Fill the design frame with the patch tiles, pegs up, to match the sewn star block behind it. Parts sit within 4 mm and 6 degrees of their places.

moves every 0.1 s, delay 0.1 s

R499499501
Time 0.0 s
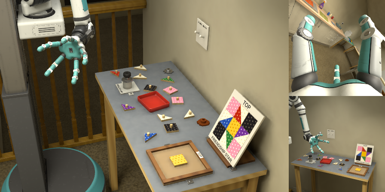C532 R426670582479508402403509521158t500410647i585472647m553573647r447573647l415472647e418567662

R502500505502500499500t500504500i496501500m498497500r502497500l504501500
R507502512504500496500t500507500i493502500m496494500r504494500l507502500
R513503521507502492500t500510500i491503500m494492500r506492500l509503500
R518504529511505489500t500510500i490503500m494492500r506492500l510503500
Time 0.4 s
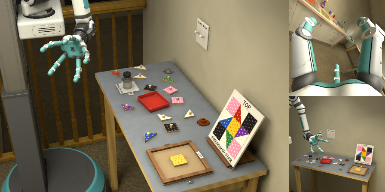C532 R428671586479513403403512522153t500416647i580474647m550568647r450568647l420474647e418566664

R521506534513509484500t500509500i490503500m494492500r506492500l510503500
R522507536515512479500t500506500i490504500m494491500r506491500l510504500
R523507535516516475500t500505500i490504500m494491500r506491500l510504500
R522506533516518473500t500505500i490504500m494491500r506491500l510504500
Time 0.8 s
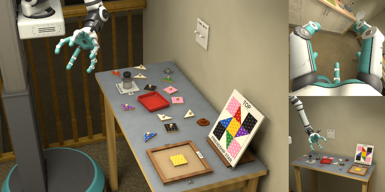C532 R437675601473538411413531540129t500426647i568478647m542558647r458558647l432478647e415560676

R520506530517520472500t500506500i490503500m493491500r507491500l510503500
R519506529518522471500t500507500i489503500m493491500r507491500l511503500
R518506528518524471500t500508500i489503500m493491500r507491500l511503500
R518506527518524471500t500509500i489503500m493491500r507491500l511503500
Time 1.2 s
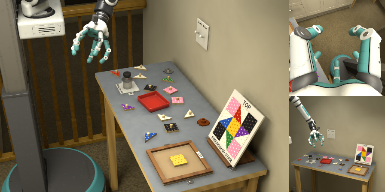C532 R446678615471570434448546572106t500434647i556482647m534547647r466547647l444482647e407556683

R518507528518525472500t500509500i489504500m493491500r507491500l511504500
R518508529518525473500t500509500i489504500m493490500r507491500l511504500
R518510530518525473500t500509500i489504500m493490500r507490500l511504500
R519511531518525474500t500510500i489504500m493490500r507490500l511504500
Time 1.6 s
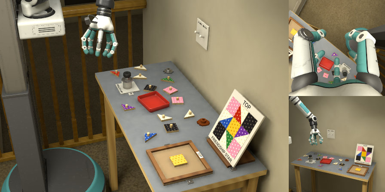C532 R455683629486592464496536593081t500445647i543486647m526537647r473537647l457486647e400553685

R521513535517524476500t500510500i488504500m493490500r507490500l512504500
R524516541516522477500t500511500i488504500m493490500r507490500l512504500
R527519546511512479500t500511499i489503499m496495499l511503499
R529522549504499482500t500511499i494502499m496495499r504495499l506502499
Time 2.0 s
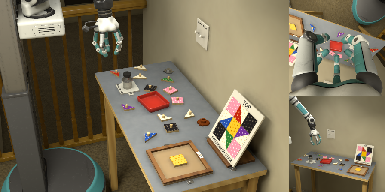C532 R466689646513598487536508593054t500458647i530491647m518525647r481526647l470491647e397553687

R530524552499490484500t500511500i496501500m497496500r503496500l504501500
R531525553497485484500t500511500r502497500
R531526553496483485500t500503498i492502497m496494497r505493497l508502497
R530527552497484486500t500513494i479507489m487482489r513482489l521507489
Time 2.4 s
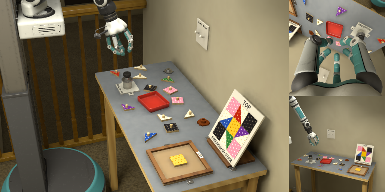C532 R480699668538592489522502598038t500471647i525492647m515521647r485521647l475492647e404554689

R527525550498486487500t500502500i501500500m501500500r500501500l499500500
R523521542499488488500t500503500i497501499m498497499r502498499l503501499
R516516530500491491500t500509497i491503495m494492495r505493495l509503495
R510511520500494494500t500498502i507498503m504506503r495506503l493498503
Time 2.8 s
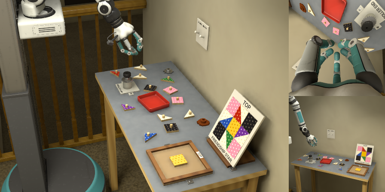C532 R492709688555584495504504600024t500476645i517495644m511514644r490515644l483495644e420560693

R505506511500496496500t500497503r494508504
R501502504
Rt500498501i506498502
hold
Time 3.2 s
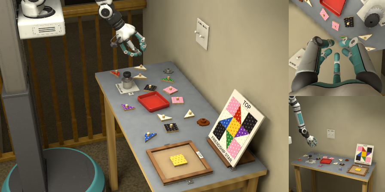C532 R494711692559581497499504600033t500475647i523493646m514520646r486520646l477493646e426564695

hold
hold
hold
R498499498
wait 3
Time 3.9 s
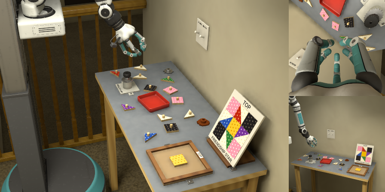C532 R494711692559581497499504600035t500475647i524492647m515520647r485520646l476492647e426563694

B500497500
B500490500
B500479500
B500468500
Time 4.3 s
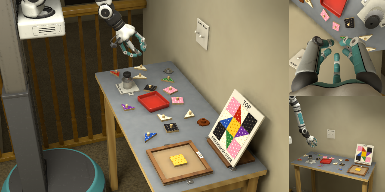C532 R495711690559581497499504600035t500475647i524492647m515520647r485520646l476492647e426563693

B500459500
B500451500
B500444501
B500439501
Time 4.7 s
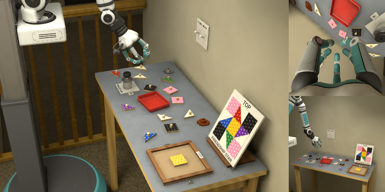C532 R499711671559581497499504600035t500475647i524492647m515520647r485520646l476492647e431564676

B500436500
B500435500
B499435500
B499437500
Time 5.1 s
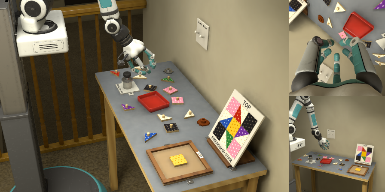C532 R505711647559581498499504600035t500475647i524492647m515520647r485520646l476492647e437563650

B500440500
B500445501
B500452501
B500460500
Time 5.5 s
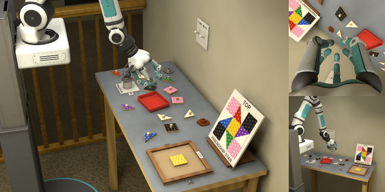C532 R512711619559581498499504600035t500475647i524492647m515520647r485520646l476492647e443563624

B500469500
B500479500
B500489500
hold
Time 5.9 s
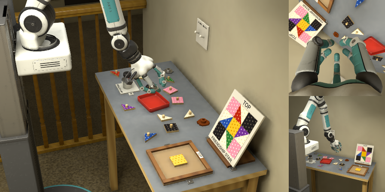C532 R515711607559581498499503600035t500475647i524492647m515520647r485520646l476492647e447563611

hold
hold
hold
hold
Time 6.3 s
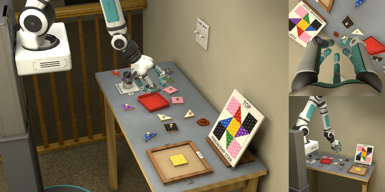C532 R515711608559581498499504600035t500475647i524492647m515520647r485520646l476492647e447563610

hold
hold
hold
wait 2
R499499500
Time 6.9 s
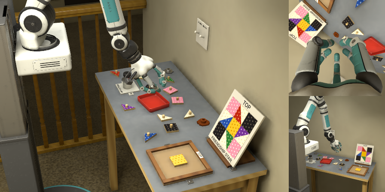C532 R515711607559581498499504600035t500475647i524492647m515520647r485520646l476492647e447563610

hold
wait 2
R505499499500500501500
R512500499500500503500
R518505499500500506500
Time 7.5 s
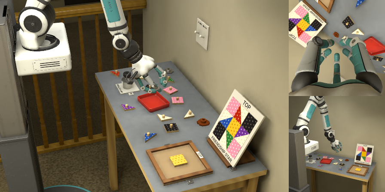C532 R517711607558582498499504600035t500475647i524492647m515520647r485520646l476492647e447564610

R520511499501500508500
R520518499501500511500
R518524498501500513500
R515528499501500515500
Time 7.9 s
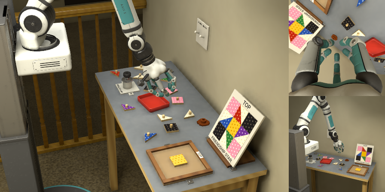C532 R525718607545589498498503600035t500475647i524492647m515520647r485520646l476492647e453568610

R511530499500500516500
R508530499500499515500
R506530499501500515500
R504531499501500514500
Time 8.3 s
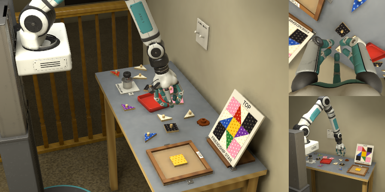C532 R529731607524597499497502600035t500475647i524492647m515520647r485520646l476492647e465579609

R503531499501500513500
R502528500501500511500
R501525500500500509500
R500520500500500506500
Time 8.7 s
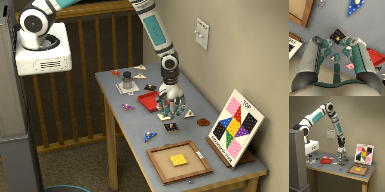C532 R531745607505600500497500600035t500475647i524492647m515520647r485520646l476492647e475592609

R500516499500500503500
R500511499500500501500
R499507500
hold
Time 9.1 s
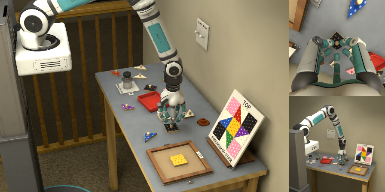C532 R531751607500600500497500600035t500475647i524492647m515520647r485520646l476492647e480600609

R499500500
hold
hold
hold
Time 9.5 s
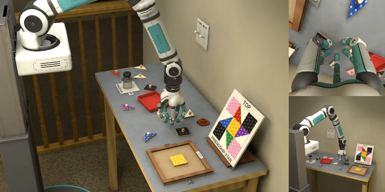C532 R531752607500600500497500600035t500475647i524492647m515520647r485520646l476492647e480600609

hold
hold
R499492499
R501486498
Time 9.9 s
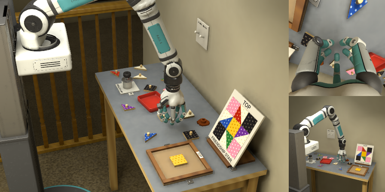C532 R530752607500600500497500600035t500475647i524492647m515520647r485521646l476492647e480600609

R509483493
R517484488
R525490484
R527498482500499500500
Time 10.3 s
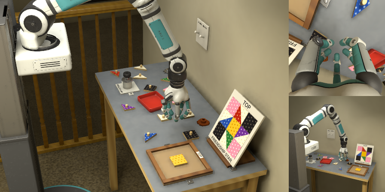C532 R535746605500600500497500600035t500475647i524492647m515521647r485521646l476492647e478598607

R524505484
R518508488
R510511492500500500500
R504512496
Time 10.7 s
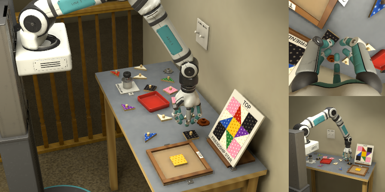C532 R546748598500600500496500600035t500475647i524492647m515521647r485521646l476492647e482605604

R501510499
R500506500
R499503500
hold
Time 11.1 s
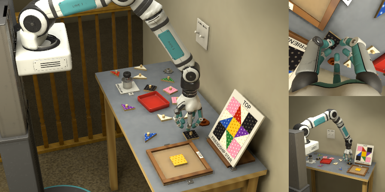C532 R547752597500600500496500600035t500475647i524492647m515521647r485521646l476492647e483609603

hold
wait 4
R503496497
R506494494
R508496493500501500500
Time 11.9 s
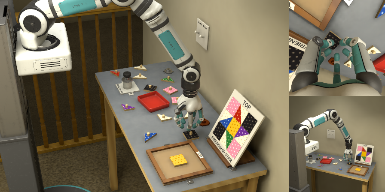C532 R548751596500600500496500600035t500475647i524492647m515521647r485521646l476492647e483609603

R508499493
R505502495500501500500
R502503498
hold
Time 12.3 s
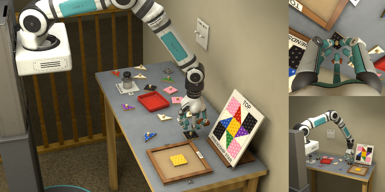C532 R551752594500600500498500600035t500475647i524492647m515521647r485521646l476492647e484612602

hold
hold
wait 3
R498506499t500503500i497501500m498497500r502497500l503501500
R498513499t500505500i495501500m497496500r503496500l505501500
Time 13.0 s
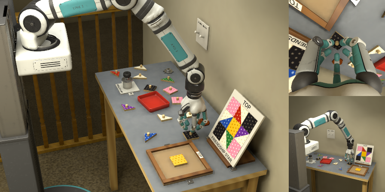C532 R551752594500600500498500600035t500475647i524492647m515520647r485520646l476492647e484612602

R498516500t500505500m497496500
R499513500t500505500i495501500m497496500r503496500l505501500
R500508500t500505500i495502500m497496500r503496500l505502500
R499504500t500505500i495502500m497496500r503496500l505502500
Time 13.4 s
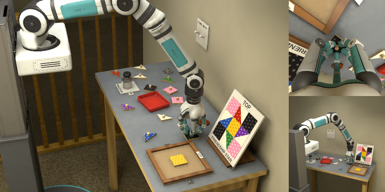C532 R551758594500600500498500600023t500481647i519494647m512516647r488516647l481494647e485617601

Rt500505500i495502500m497495500r503496500l505502500
Rt500505500i495502500m497495500r503496500l505502500
Rt500505500i495502500m497495500r503496500l506502500
Rt500505500i494502500m496495500r503495500l506502500
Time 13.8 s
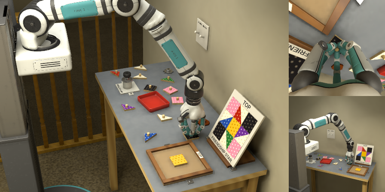C532 R551759594500600500498500600012t500487647i513496647m508511647r492512647l487496647e486618601

Rt500501499i494502499m499499499r502497499l504501499
Rt500502499i497501498m497497498l504501498
R499498500t500506496i492503494m494492494r505493494l509503494
R499491500t500511494i487504491m491487491r508488491l515505491
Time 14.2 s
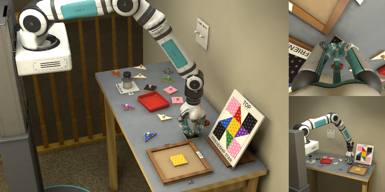C532 R551759594500600500498500600010t500488647i512496648m508510648r492511648l488496648e486618601

R499481498500503499500t500512493i484505490m489485489r510486490l517506489
R499471489500513500500
R500465477500524500500
R500471461500535500500
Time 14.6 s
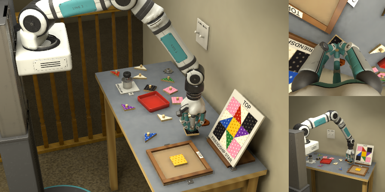C532 R551750591500600500511500599007t500489646i511497647m507509647r493509647l489496647e484612601

R500482449501543500500
R500491445501546500500
R501496446500546500500
R500500446500546501500
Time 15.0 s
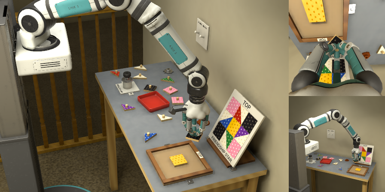C532 R551743569501600501568499573007t500489646i511497647m507509647r493509647l489496647e481609590

R500504445500545501500
R500509451499538500500
R499514461499530500500
R499517477499519500500
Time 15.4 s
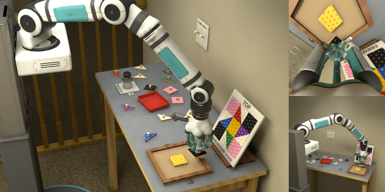C532 R552746547500600501598500520007t500489646i511497647m507509647r493509647l489496647e480617579

R499517490499510499500
R499513499500504499500
R500507501
R499503501
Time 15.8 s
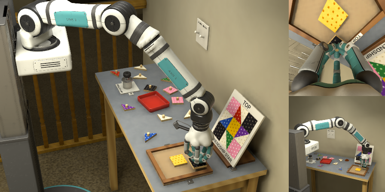C532 R552753543500600501600500506007t500489646i511497647m507509647r493509647l489496647e480625575

hold
R499499501499500500500
hold
hold
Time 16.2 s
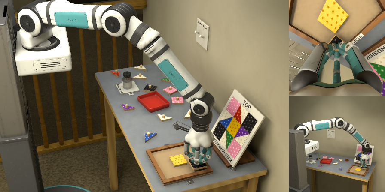C532 R552754543500600500600500506007t500489646i511497647m507509647r493509647l489496647e480626575

hold
hold
R499498501
hold
R499498502
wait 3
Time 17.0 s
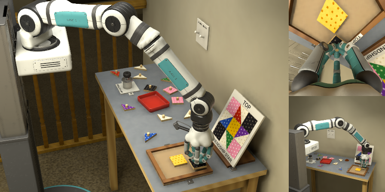C532 R552754543500600500600500506007t500489646i511497647m507509647r493509647l489496647e480626575

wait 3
R498498499500498500500
R498499498500497500500
R498500499500497500500
R498501500
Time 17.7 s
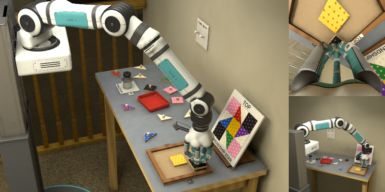C532 R552754542500600500600500509007t500489646i511497647m507509647r493509647l489496647e480626575

R499502500
R499504500
R499505500
R499504500
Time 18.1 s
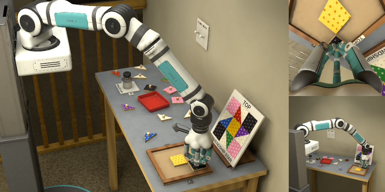C532 R552755542500600500600500510007t500489646i511497647m507509647r493509647l489496647e480628575

R500503500i485504491m490486490l516507489
R501502500
hold
hold
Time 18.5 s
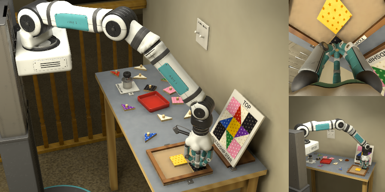C532 R552757542500600500600500510007t500489646i511496647m507509647r493509646l490497647e480630575

hold
Rt500508495i488503493m492489492r507491493l512505492
R499500501t500503499i496501498m497496498r502497498l504502498
Rt500499500i501500500m500501500r500501500l499500500
hold
Ri501500500m501501500r500501500
Rt500499500l499500500
Rt500497500i503499500m502503500r498502500l497499500
Rt500498499i502499499m501502499r499501499l498500499
R498495500500499499500t500498499i503499499m502503499r498502499l496499499
